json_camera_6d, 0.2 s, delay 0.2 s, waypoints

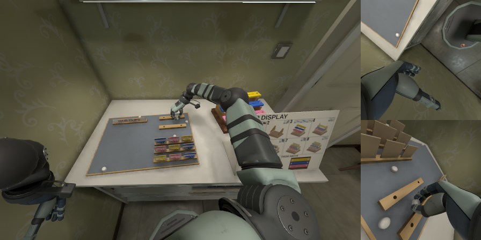R -21 -17 758, 0 67 74, -94 24 -23, 12, tips 12 26 105, 20 50 106, 5 52 106, -8 35 50. L -316 256 279, -9 98 -16, 27 -13 -95, 81, tips 13 10 103, 18 -89 104, 3 -90 105, -11 -90 102. Base. Head -26 47. Camera 606, 0 -68 -73
{"right": {"position": [-0.021, -0.017, 0.758], "rotation": [0.331, 0.697, -0.636, -0.944, 0.242, -0.226], "gripper": 0.012, "thumb": [0.012, 0.026, 0.105], "index": [0.020, 0.050, 0.106], "middle": [0.005, 0.052, 0.106], "ring": [-0.008, 0.035, 0.050]}, "left": {"position": [-0.316, 0.256, 0.279], "rotation": [0.958, 0.133, 0.256, 0.273, -0.127, -0.954], "gripper": 0.081, "thumb": [0.013, 0.010, 0.103], "index": [0.018, -0.089, 0.104], "middle": [0.003, -0.090, 0.105], "ring": [-0.011, -0.090, 0.102]}, "base": [0.000, 0.000, 0.000], "head": [-0.449, 0.821]}

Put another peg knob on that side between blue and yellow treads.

{"right": {"position": [0.067, -0.046, 0.741], "rotation": [0.222, 0.714, -0.663, -0.975, 0.159, -0.155], "gripper": 0.000, "thumb": [0.013, 0.035, 0.102], "index": [0.020, 0.049, 0.105], "middle": [0.005, 0.049, 0.105], "ring": [-0.008, 0.034, 0.051]}, "left": {"position": [-0.316, 0.256, 0.279], "rotation": [0.957, 0.134, 0.258, 0.274, -0.124, -0.954], "gripper": 0.081, "thumb": [0.013, 0.010, 0.103], "index": [0.018, -0.089, 0.104], "middle": [0.003, -0.089, 0.105], "ring": [-0.011, -0.090, 0.102]}, "base": [0.000, 0.000, 0.000], "head": [-0.449, 0.821]}
